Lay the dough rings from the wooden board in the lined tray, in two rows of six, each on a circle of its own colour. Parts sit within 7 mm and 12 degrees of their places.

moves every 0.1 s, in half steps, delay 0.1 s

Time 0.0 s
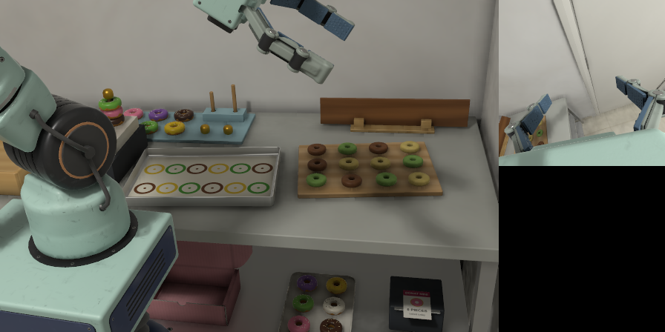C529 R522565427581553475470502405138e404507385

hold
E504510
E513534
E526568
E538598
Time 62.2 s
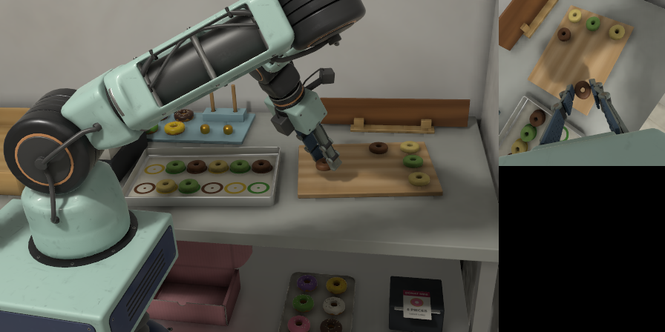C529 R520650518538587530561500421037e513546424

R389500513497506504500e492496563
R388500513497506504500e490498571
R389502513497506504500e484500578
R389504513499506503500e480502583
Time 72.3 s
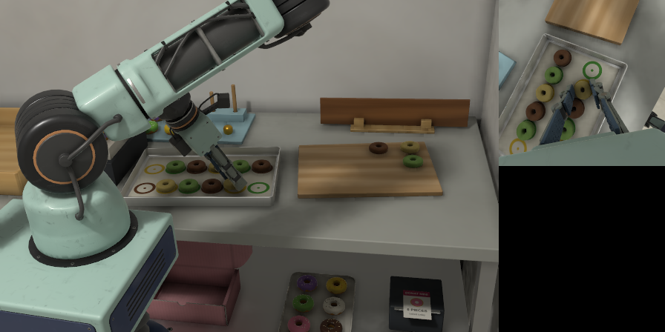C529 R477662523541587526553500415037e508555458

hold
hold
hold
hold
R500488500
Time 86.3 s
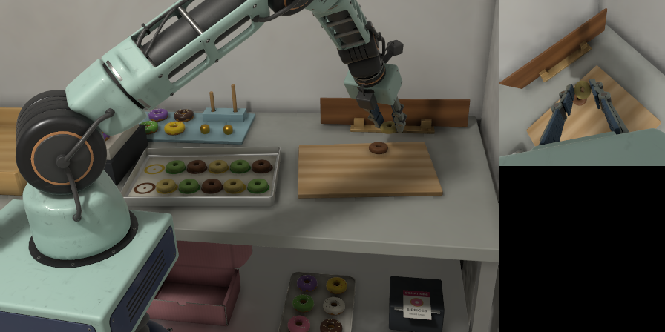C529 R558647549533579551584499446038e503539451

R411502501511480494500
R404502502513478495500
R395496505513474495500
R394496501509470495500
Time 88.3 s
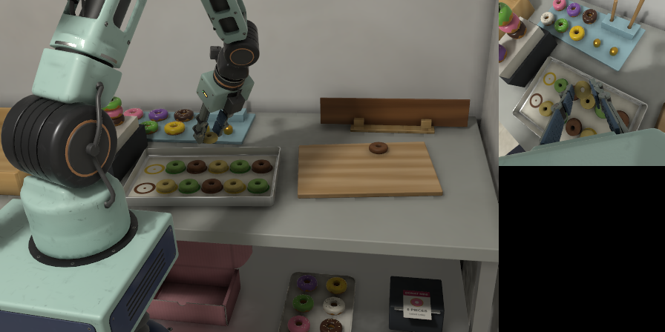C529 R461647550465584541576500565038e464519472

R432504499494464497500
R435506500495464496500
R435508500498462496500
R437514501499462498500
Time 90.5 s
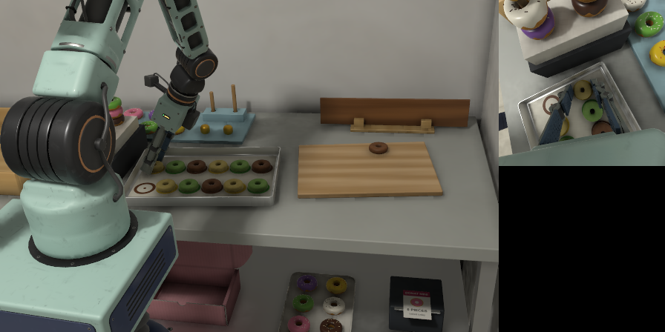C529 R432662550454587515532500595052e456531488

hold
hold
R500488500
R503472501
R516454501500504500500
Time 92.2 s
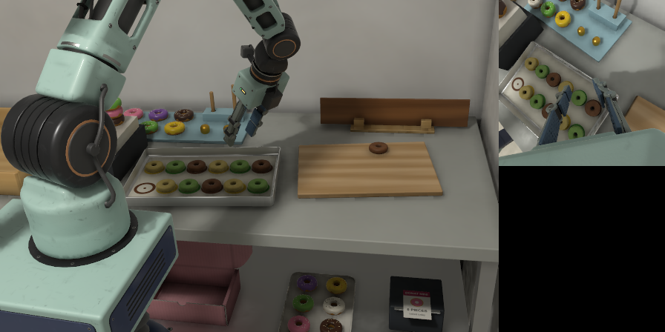C529 R489649550469587539579500562052e472526475

R610500499502534499500
R607502498502534499500e534518491
R606500499502532499500e533520494
R607500498500532500500e530524498
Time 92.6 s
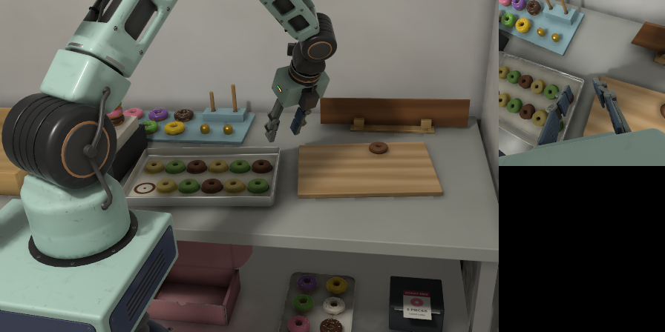C529 R512649550480586546591500541052e479531474

R608500500500532500500
R608502500501532497500
R607504498501534497500
R603506498502534499500
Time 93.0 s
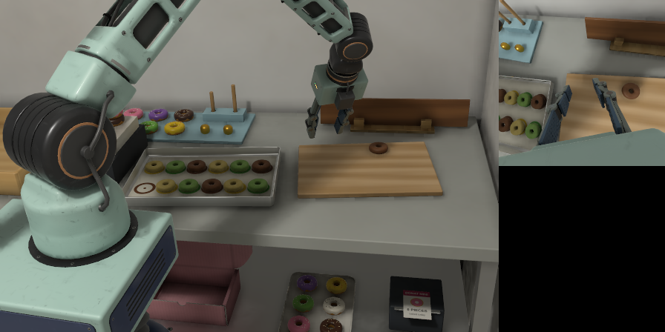C529 R536649550491586550598500518052e485538475

R597512499502534499500
R579518500502532499500
R558520499502530499500
R538520500501524497500
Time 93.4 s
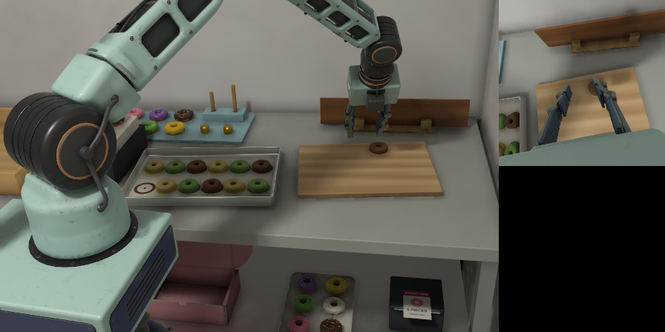C529 R555652550503586551600501494052e490545477

R521518501499516498500
R509510500500508500500
hold
hold
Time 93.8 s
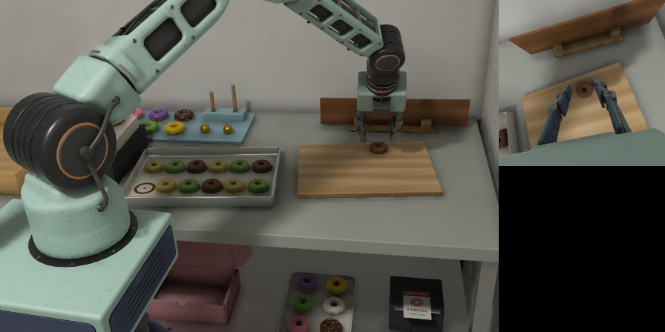C529 R559655550508586551599501483052e490547478

hold
R501512502
R504524503
R504526503
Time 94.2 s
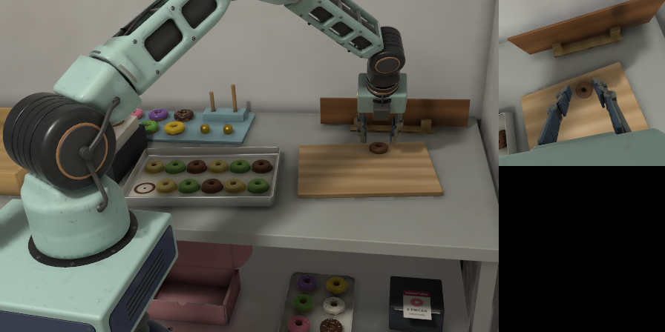C529 R559657550508586551599500483052e491549478

R500520500
R500510500
hold
R500500500
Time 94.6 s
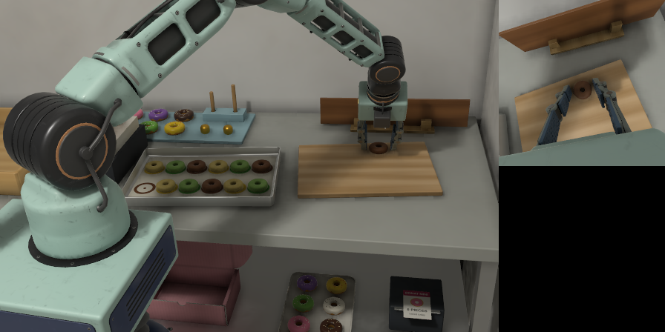C529 R560660550508586551599500484052e491551479

R499500498500500500485
R500500500
hold
hold
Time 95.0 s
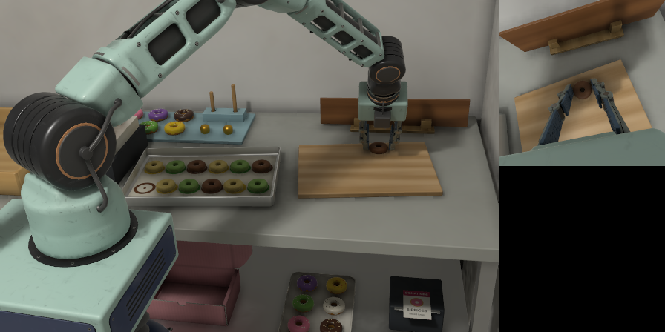C529 R560660550508586551599500484041e491551479

hold
hold
hold
hold
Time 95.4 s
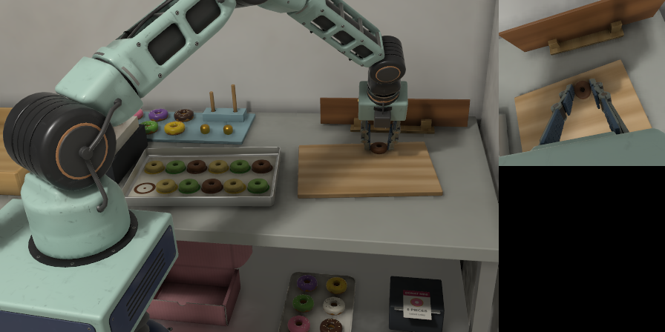C529 R560660550508586551599500484038e491551479

R500488500
R496472500
R478456498500496500500
R453452493499492498500
R425460490499482498500
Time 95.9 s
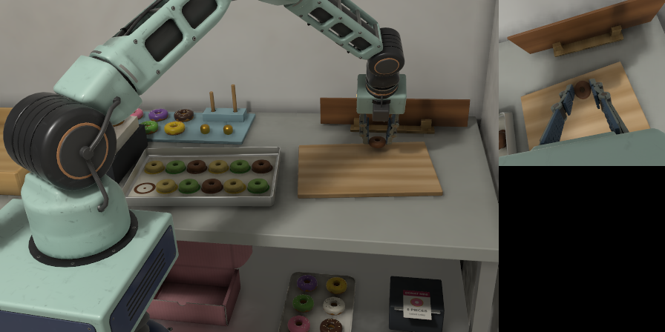C529 R557653550507586551599500485037e487543477

R401474488500474500500
R392490484498470501500e475448474
R392496484498468501500
R392498484498466501500
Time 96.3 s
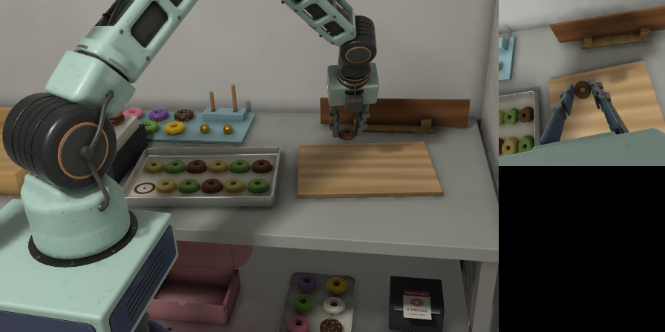C529 R535649547499586551600499504037e481531472

R390500483498466501500
R390502483498466501500
R391500485498466501500
R389500486498466501500
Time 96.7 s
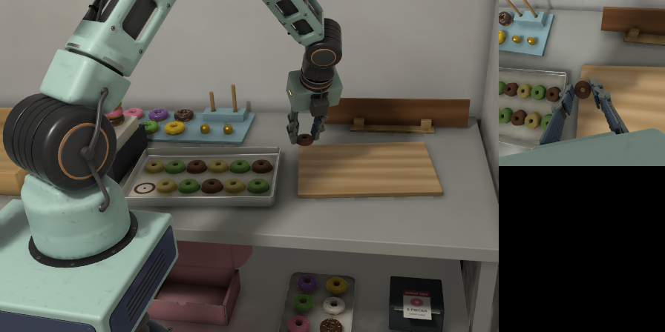C529 R512649543487586549596498529037e476523469

R392500484498468501500
R390500483498466501500
R390500483498466501500
R392500484498468501500
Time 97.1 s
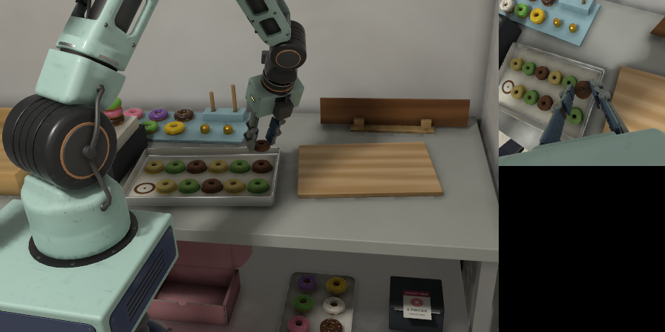C529 R488649539476587543586498551037e469518467

R391500482498468501500
R390500483498466501500
R390500483498466501500
R391502485498466501500
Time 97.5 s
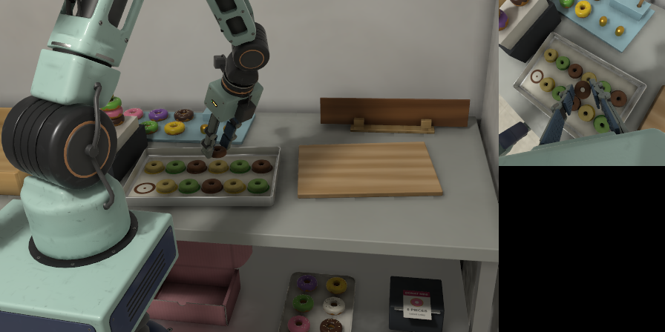C529 R464649535467587535571499571037e463515467

R391504482498468501500
R399510483497468499500
R404516485497468499500
R424524488498468501500
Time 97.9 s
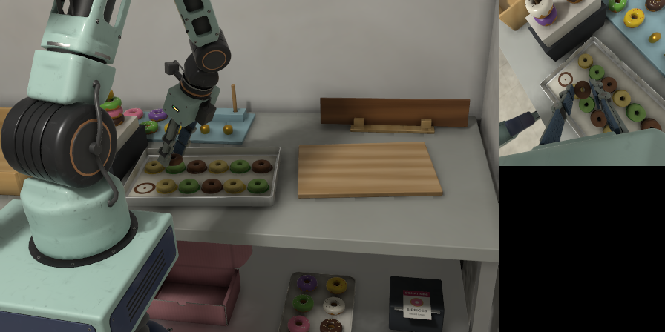C529 R441650531460588525551499586037e456515470

R443528491500470500500
R463526494500476500500
R478520496500484500500
R492510497
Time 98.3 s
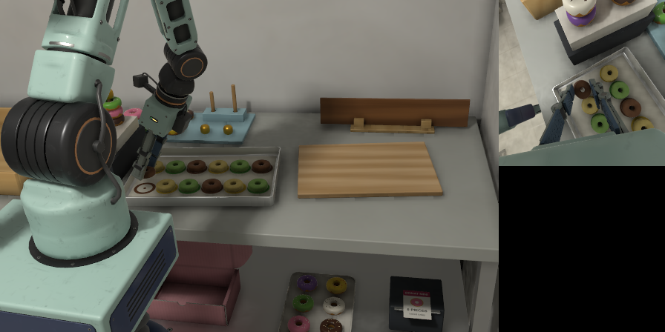C529 R430656530456589516533500594037e455518476

hold
R500500500
hold
R500502500
R502514499
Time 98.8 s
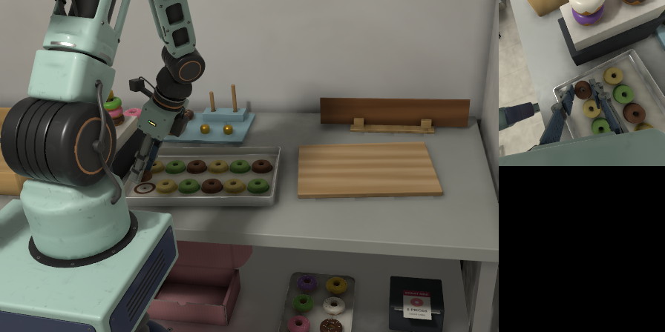C529 R429657529456588515532500595037e455519476

R502524499
R501526502
R501522502500500500514
hold
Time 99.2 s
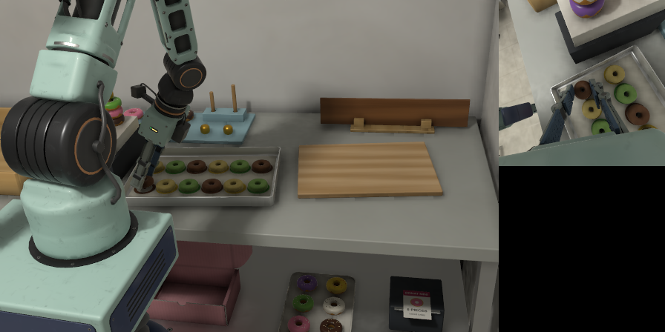C529 R429661529456588515532500595037e458522479

R500504500
hold
hold
hold
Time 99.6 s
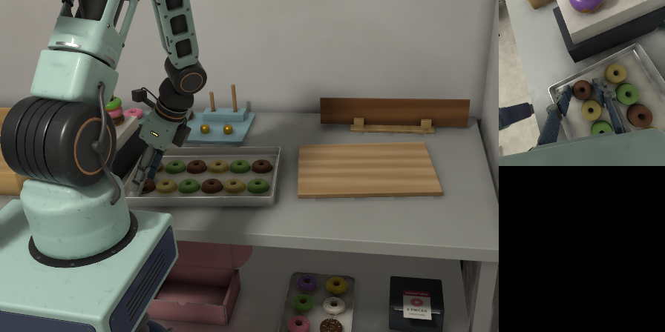C529 R430662529456588515532500595052e458523479

R500486500
R502472499
R509450495
R519432493
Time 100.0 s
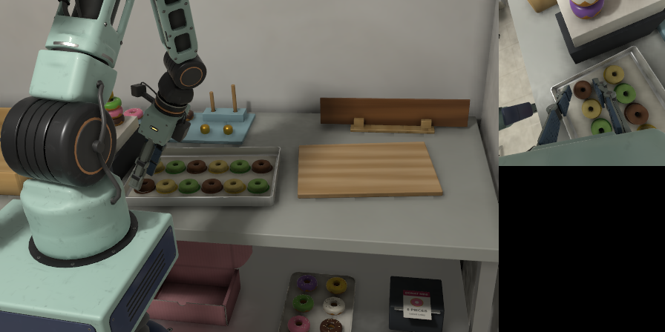C529 R430656529456588515532500595052e456518475

R540424486
R556428482
R560442480
R550460483
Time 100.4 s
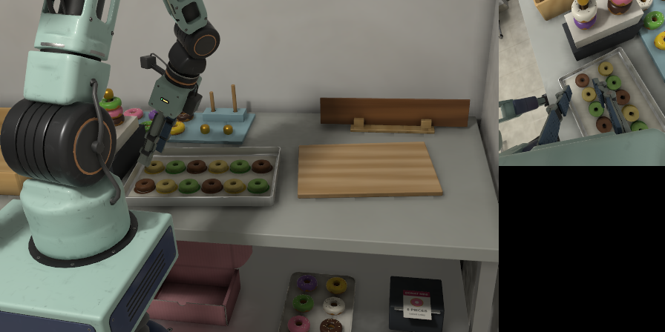C529 R441641526456588516532499595052e453510465

R535474489
R521486493
R510494497
R504498500
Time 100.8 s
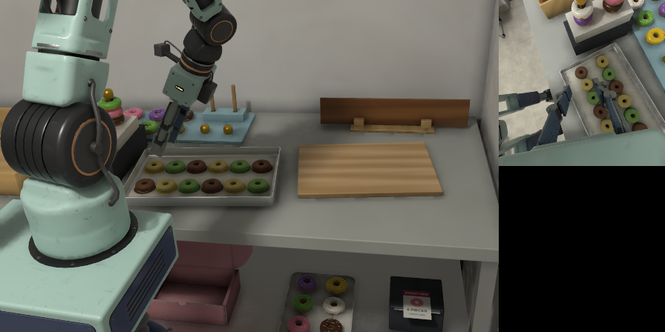C529 R446637524456588515532500595052e454509462

hold
hold
hold
hold
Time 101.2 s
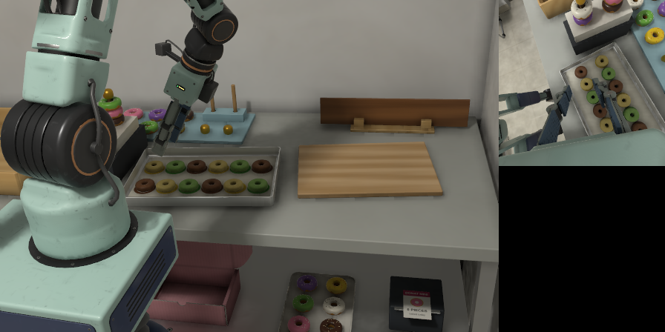C529 R446637524456588515532500595052e454509462

hold
hold
hold
hold
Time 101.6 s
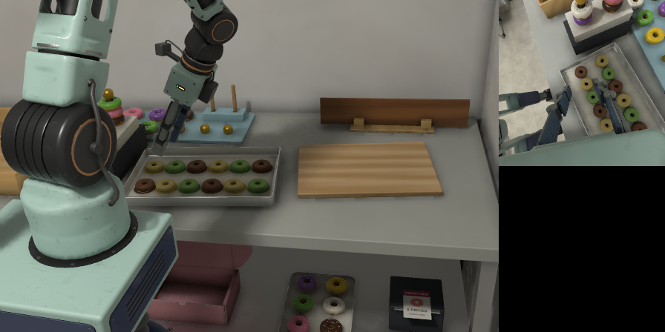C529 R446637524456588515532500595052e454509462

done
